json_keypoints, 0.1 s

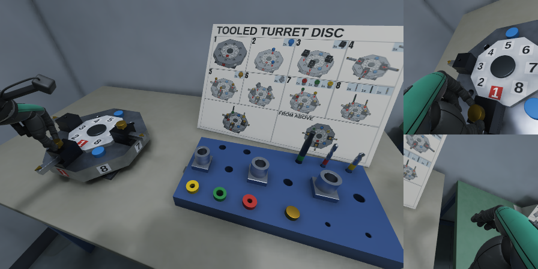R 372 -401 306, 0 1 -100, 90 -43 0, 96, tips 15 -12 123, 21 106 124, 4 106 125, -13 107 122, -28 104 102. L 351 508 100, 0 0 -100, -72 -69 0, 15, tips 17 -26 124, 16 -66 125, 7 -45 69, -10 -42 63, -22 -41 56. Base. Head 17 32. Camera 153 27 384, 72 25 -65, 29 -96 -5
{"right": {"points": [372.5, -401.5, 426.1, 319.9, -375.9, 306.4, 424.8, -425.3, 305.9], "thumb": [15.0, -12.0, 123.1], "index": [21.1, 105.6, 124.2], "middle": [4.0, 106.3, 125.3], "ring": [-12.5, 106.7, 121.6], "little": [-28.1, 104.4, 102.2]}, "left": {"points": [350.6, 507.8, 219.5, 338.1, 496.1, 99.5, 363.1, 520.3, 99.6], "thumb": [17.4, -25.5, 123.8], "index": [15.8, -66.1, 125.1], "middle": [6.7, -44.5, 68.8], "ring": [-10.0, -41.7, 62.8], "little": [-21.6, -40.9, 56.0]}, "base": [0.0, 0.0, 0.000], "head": [0.300, 0.555]}

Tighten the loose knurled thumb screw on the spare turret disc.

{"right": {"points": [372.6, -401.7, 426.0, 320.0, -376.0, 306.3, 425.0, -425.5, 305.8]}, "left": {"points": [350.7, 507.8, 219.6, 343.5, 501.3, 99.6, 357.9, 515.1, 99.7], "thumb": [15.9, -39.0, 121.3], "index": [16.8, -52.8, 122.7], "middle": [6.6, -44.6, 68.3], "ring": [-10.1, -41.7, 63.0], "little": [-21.0, -41.0, 55.1]}}
